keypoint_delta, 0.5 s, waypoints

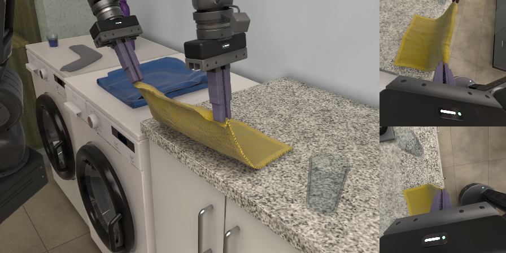R 58 308 648, 10 99 -11, -75 1 -66, 4. L -132 311 863, 38 82 -43, -75 1 -66, 4. Camera 1361, 0 46 89, 100 1 0

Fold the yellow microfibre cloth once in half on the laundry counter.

R547526531517496517524501523 L539527526539498531532489525
